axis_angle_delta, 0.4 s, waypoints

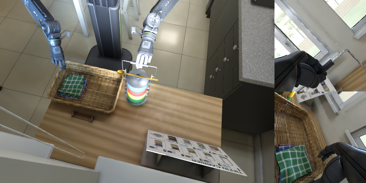R 464 -64 171, 18 -12 -97, 83 55 9, 56, tips 12 5 104, 20 73 105, 5 74 105, -8 34 55, -18 33 50. L 493 379 359, 54 0 -84, -84 0 -54, 0, tips 14 -38 102, 20 -43 104, 5 -36 101, -8 -36 47, -19 -35 43. Base. Camera 945 436 1069, -42 -5 -91, -21 98 4

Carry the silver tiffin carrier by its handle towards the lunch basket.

right position: -0.1 -0.1 0.0; rotation: 0.72 -0.70 -0.01 0.1; gripper: 5.6; thumb: 0.0 0.0 0.0; index: 0.0 0.0 0.0; middle: 0.0 0.0 0.0; ring: 0.0 0.0 -0.1; little: 0.0 0.0 0.0
left position: -0.1 0.0 2.7; rotation: 0.57 0.80 -0.18 0.2; thumb: 0.5 -3.1 -2.2; index: -0.5 1.9 -1.1; middle: -0.1 0.9 -0.6; ring: 0.0 0.0 0.0; little: 0.1 0.1 0.1
base: 0.0 0.0 0.0
